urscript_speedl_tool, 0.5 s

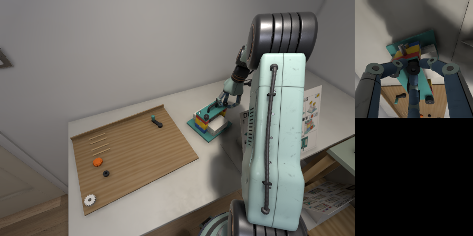R 236 588 625, -13 99 4, -19 1 -98, 25, tips 0 -22 146, 18 9 145, -17 10 147. Base. Head -39 48. Camera 721, 0 74 67, 100 0 0

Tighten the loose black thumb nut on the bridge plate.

speedl(in_tool([0.001, 0.000, -0.018, -0.01, -0.01, -0.92]), a=5)
rq_move(211)
set_thumb([0.000, 0.000, 0.000])
set_index([0.000, 0.000, 0.000])
set_middle([0.000, 0.000, 0.000])
set_base([0.000, 0.000, 0.000])
set_head([0.00, 0.00])
